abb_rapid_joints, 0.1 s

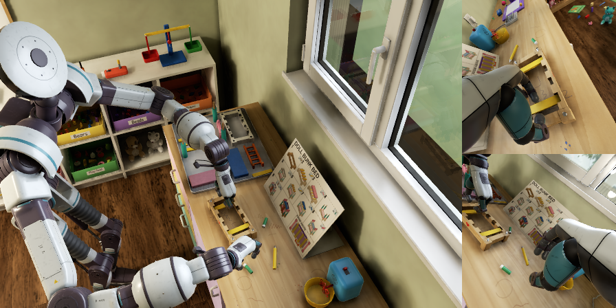R joints 62 52 -39 89 87 -57 -35, 779 -302 209, 11 14 -98, 61 77 18, 40, tips 22 27 153, 34 88 154, 9 88 154. L joints 64 37 -60 98 58 -66 -4, 664 81 62, -13 14 -98, -57 80 19, 16, tips 24 -31 134, 27 -80 136, 9 -54 80. Torso joints 497. Base. Camera 843 -1106 1564, -8 70 -71, 100 6 -5
T_ROB_R: MoveAbsJ [61.8,51.5,-38.8,88.9,87.1,-57.0,-35.3], vmax, fine, tool0;
T_ROB_R: g_MoveTo 40.4;
T_ROB_R: Set_thumb [21.5,27.3,153.5];
T_ROB_R: Set_index [33.8,87.9,154.3];
T_ROB_R: Set_middle [9.0,88.3,154.4];
T_ROB_L: MoveAbsJ [64.0,37.5,-60.5,98.3,57.6,-66.0,-4.0], vmax, fine, tool0;
T_ROB_L: g_MoveTo 16.3;
T_ROB_L: Set_thumb [24.5,-30.6,133.8];
T_ROB_L: Set_index [26.6,-80.1,135.6];
T_ROB_L: Set_middle [8.5,-54.5,79.7];
Set_torso [496.6];
Set_base [0.0,0.0,0.0];

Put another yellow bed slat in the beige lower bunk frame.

T_ROB_R: MoveAbsJ [61.8,51.5,-38.8,88.9,87.1,-57.0,-35.2], vmax, fine, tool0;
T_ROB_R: g_MoveTo 40.0;
T_ROB_R: Set_thumb [21.3,27.5,153.5];
T_ROB_R: Set_index [33.7,88.0,154.2];
T_ROB_R: Set_middle [8.8,88.0,154.5];
T_ROB_L: MoveAbsJ [61.9,40.7,-58.1,103.9,51.5,-69.4,11.2], vmax, fine, tool0;
T_ROB_L: g_MoveTo 12.4;
T_ROB_L: Set_thumb [23.5,-35.6,133.8];
T_ROB_L: Set_index [25.6,-81.1,135.6];
T_ROB_L: Set_middle [8.5,-54.5,89.7];
